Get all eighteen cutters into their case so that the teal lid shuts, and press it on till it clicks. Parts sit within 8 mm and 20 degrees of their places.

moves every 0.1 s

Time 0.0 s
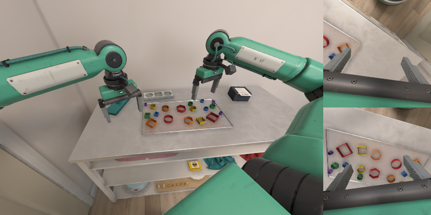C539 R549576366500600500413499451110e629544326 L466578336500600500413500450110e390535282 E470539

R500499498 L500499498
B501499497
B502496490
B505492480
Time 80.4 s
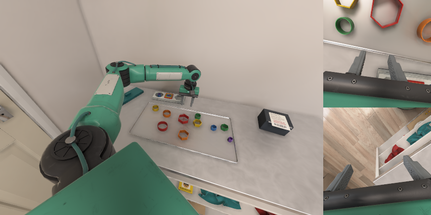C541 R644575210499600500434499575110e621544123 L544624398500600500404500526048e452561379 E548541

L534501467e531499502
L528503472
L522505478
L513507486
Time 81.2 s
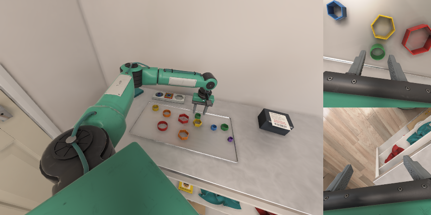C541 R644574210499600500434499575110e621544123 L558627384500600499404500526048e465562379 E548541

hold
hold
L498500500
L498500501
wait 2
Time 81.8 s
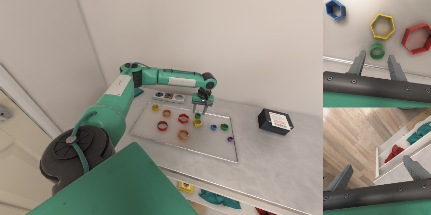C541 R644574210499600500434499575110e621544123 L558627384500600499404500526048e465562379 E548541

hold
L498502499
L498505499
L498508499
L499508500
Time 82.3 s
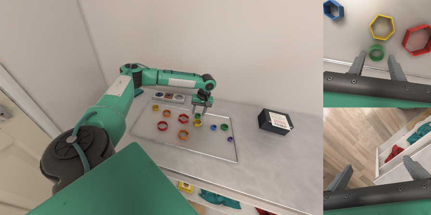C541 R644574210499600500434499575110e621544123 L558630384500600499404500526048e465563379 E548541

L499506500
L499504499
hold
hold
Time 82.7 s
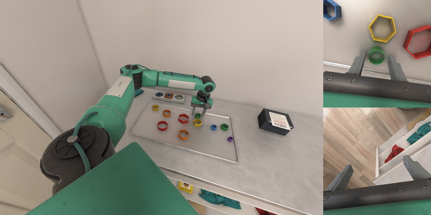C541 R644574210499600500434499575110e621544123 L557632384500600499404500526048e465564379 E548541

L500499500501500500484
hold
hold
hold
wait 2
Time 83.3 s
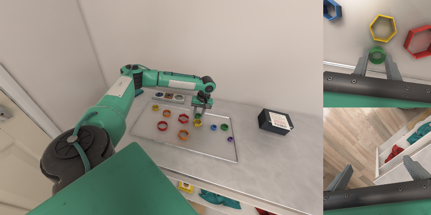C541 R644574210499600500434499575110e621544123 L558632384500600500404500526035e465564379 E548541

L499488500
L497477501
L490475508
L481479516e484489501
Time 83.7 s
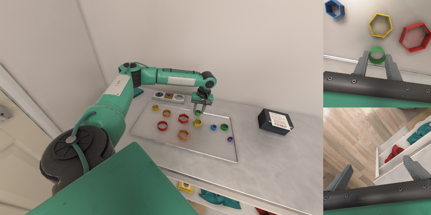C541 R644574210499600500434499575110e621544123 L556625385500600500404500526035e463562379 E548541

L470487527
L463493534
L459497537
L459499537
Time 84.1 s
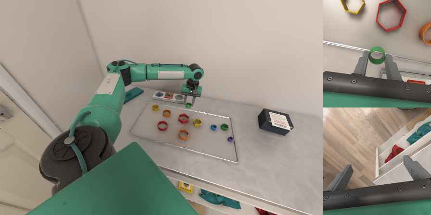C541 R644574210499600500434499575110e621544123 L542621399500600500404500526035e450560379 E548541

L459500537e473498496
L460499537500500500500e477497496
L460499537e480499496
L459500536e482501496
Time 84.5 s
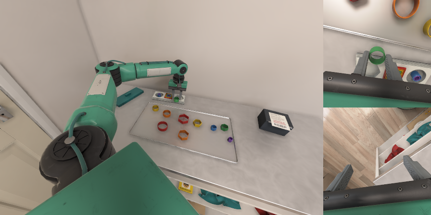C541 R644575210499600500434499575110e621544123 L524622416500600500404500526035e439560377 E548541

L460499537500500500500e485500496
L460499537
L462500535
L465501532
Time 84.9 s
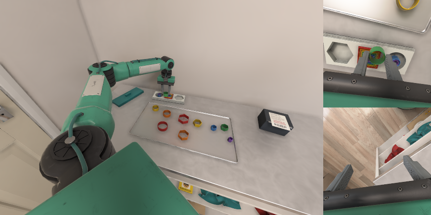C541 R644575210499600500434499575110e621544123 L507622432500600499404500526035e433561375 E548541

L470502526
L477504520
L486506511
L494506504
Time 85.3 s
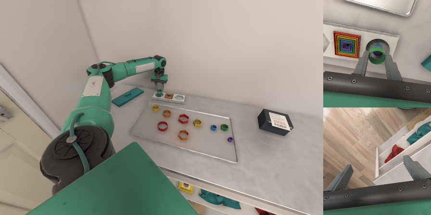C541 R644575210499600500434499575110e621544123 L497624442500600499404500526035e432562375 E548541

L498503501
hold
hold
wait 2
L500499498
